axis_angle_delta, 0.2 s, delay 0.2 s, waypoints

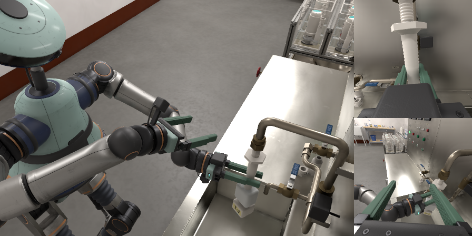R 537 49 609, 35 87 -36, 93 -38 0, 80. L 699 102 445, 100 8 0, 8 -100 0, 25. Camera 766 -509 1150, -36 68 -65, 88 47 1

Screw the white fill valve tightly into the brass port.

right position: 0.0 0.0 0.0; rotation: -0.75 0.29 0.59 0.2
left position: -0.3 1.1 -0.1; rotation: 0.00 0.00 1.00 32.3; gripper: 1.5
